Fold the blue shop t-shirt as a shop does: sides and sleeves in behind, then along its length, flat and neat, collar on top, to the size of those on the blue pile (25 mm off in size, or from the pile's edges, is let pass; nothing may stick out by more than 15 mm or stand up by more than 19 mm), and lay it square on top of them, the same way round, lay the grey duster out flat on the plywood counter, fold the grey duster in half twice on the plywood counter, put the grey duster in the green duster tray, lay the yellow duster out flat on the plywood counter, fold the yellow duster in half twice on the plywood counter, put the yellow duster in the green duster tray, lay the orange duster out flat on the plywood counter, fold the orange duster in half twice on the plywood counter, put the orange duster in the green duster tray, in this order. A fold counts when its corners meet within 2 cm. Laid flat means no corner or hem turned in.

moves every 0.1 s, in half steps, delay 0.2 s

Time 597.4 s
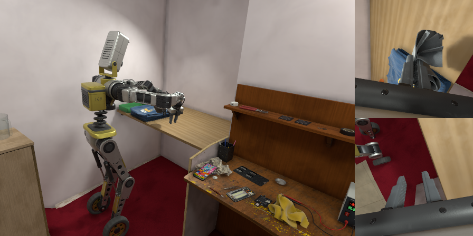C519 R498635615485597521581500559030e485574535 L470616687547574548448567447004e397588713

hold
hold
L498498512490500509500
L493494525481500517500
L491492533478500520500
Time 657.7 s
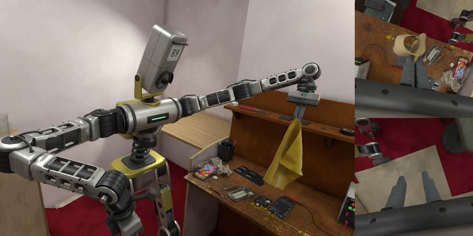C519 R477635362520597516562500422030e397574372 L626568453481595476421500562002e582547501

hold
hold
hold
hold
hold
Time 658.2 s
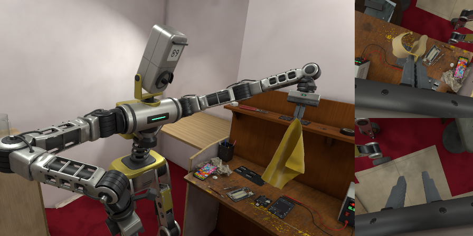C519 R477635362520597516562500422030e397574372 L626568453481595476421500562002e582547501

hold
hold
hold
hold
hold
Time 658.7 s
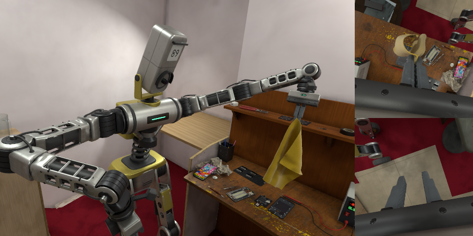C519 R477635362520597516562500422030e397574372 L626568453481595476421500562002e582547501

hold
hold
hold
hold
hold
